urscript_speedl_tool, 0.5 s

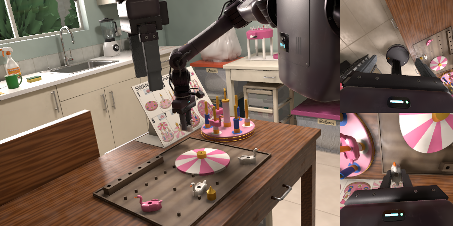R 9 491 1306, 1 100 0, -58 1 -82, 27. L -51 108 541, 0 100 0, -26 0 96, 110. Base. Camera 586, -4 31 95, 99 13 0

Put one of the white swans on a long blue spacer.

speedl(in_tool([0.003, -0.098, -0.104, 0.00, 0.00, 0.70]), a=5) # right
rq_move(253) # right
speedl(in_tool([0.000, 0.001, 0.000, 0.00, 0.00, 0.00]), a=5) # left
rq_move(0) # left
set_base([0.000, 0.000, 0.000])
